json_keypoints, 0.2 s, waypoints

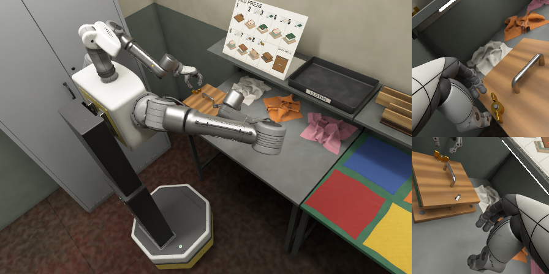R 499 -193 988, 0 0 -100, 78 63 0, 54, tips 13 15 134, 25 86 136, 6 86 135, -11 87 131. L 572 190 941, 1 -9 -100, -94 33 -4, 35, tips 14 -25 134, 26 -76 135, 6 -77 135, -11 -44 71. Base. Camera -233 -924 2050, 38 53 -76, 70 -70 -14
{"right": {"points": [499.4, -193.3, 1107.7, 470.2, -216.6, 987.8, 527.9, -169.8, 987.7], "thumb": [12.8, 15.4, 133.9], "index": [24.6, 85.6, 135.7], "middle": [6.5, 86.1, 135.2], "ring": [-11.3, 86.7, 131.4]}, "left": {"points": [571.0, 200.6, 1060.4, 546.3, 199.0, 939.7, 598.4, 180.5, 942.0], "thumb": [14.4, -25.0, 133.6], "index": [25.8, -76.3, 135.2], "middle": [6.5, -76.7, 135.4], "ring": [-10.6, -43.7, 71.3]}, "base": [0.0, 0.0, 0.000]}

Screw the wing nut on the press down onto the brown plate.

{"right": {"points": [499.9, -193.8, 1107.5, 470.7, -217.1, 987.5, 528.4, -170.3, 987.4], "thumb": [12.6, 15.7, 134.0], "middle": [6.4, 85.5, 135.4], "ring": [-11.3, 85.6, 131.4]}, "left": {"points": [572.9, 196.4, 1064.8, 545.8, 194.9, 944.6, 601.2, 189.3, 945.1], "middle": [6.4, -77.5, 135.2], "ring": [-10.6, -44.0, 70.9]}, "base": [0.5, 0.0, 0.000]}
